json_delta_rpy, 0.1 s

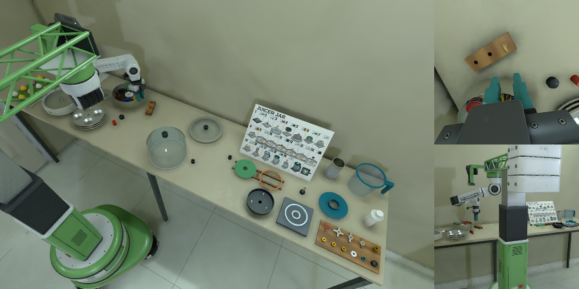R 704 94 930, 0 0 -100, -100 -3 0, 24. Base. Camera -149 -815 1977, 57 24 -79, 45 -89 4

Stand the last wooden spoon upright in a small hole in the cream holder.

{"arm": {"position": {"x": -1.0, "y": -9.8, "z": -2.5}, "rotation": {"roll": 0.3, "pitch": 0.1, "yaw": 3.5}}}
